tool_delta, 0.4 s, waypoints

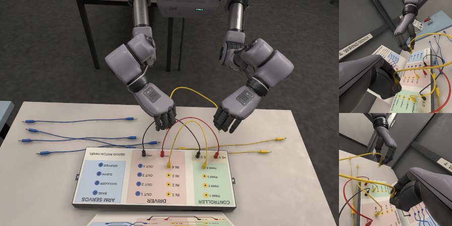R 16 584 415, 21 97 -14, 76 -25 -61, 4, tips 15 36 124, 21 56 126, 5 53 125, -11 48 122, -29 50 109. L 184 585 414, -21 97 -14, 76 25 60, 5, tips 14 -35 124, 21 -56 125, 5 -54 125, -11 -49 121, -29 -51 110. Base. Camera 839, 3 79 61, 100 -4 0

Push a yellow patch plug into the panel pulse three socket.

R501499501500500500496t504522492i498480491m500496498r500500500l500501500 L501501500500500500495t502484494i499510496m500506498r500500500l500500500 B586508499
